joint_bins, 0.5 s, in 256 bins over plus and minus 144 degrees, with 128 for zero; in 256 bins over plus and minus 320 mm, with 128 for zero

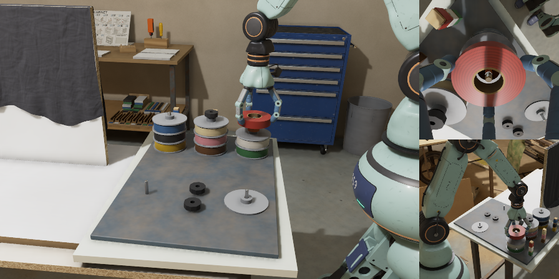R joints 26 18 123 5 35 -136, 350 -177 184, 0 1 -100, -27 96 1, 88, tips 0 -53 147, 45 26 147, -44 25 147. Torso joints 301. Base. Camera 411 840 554, 6 -91 -41, -100 -7 2

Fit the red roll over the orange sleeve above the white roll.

128 131 129 128 124 128 132 128 128 128 128 128 128 128 128 128 128 128 128 128
